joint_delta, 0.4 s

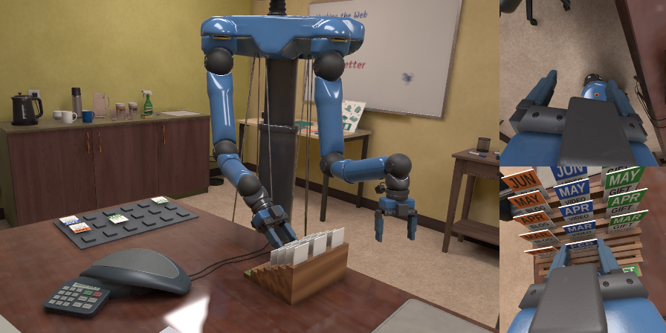R joints -33 17 73 28 -44 -37, 558 183 83, 42 67 -61, 84 -54 0, 53. L joints 42 6 104 0 -104 -20, 384 490 87, 8 7 -99, 38 -93 -4, 94. Torso joints 678. Base. Camera 1621 357 598, -93 -26 -25, -28 96 3

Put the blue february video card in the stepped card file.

R500500499499501500515 B500500500
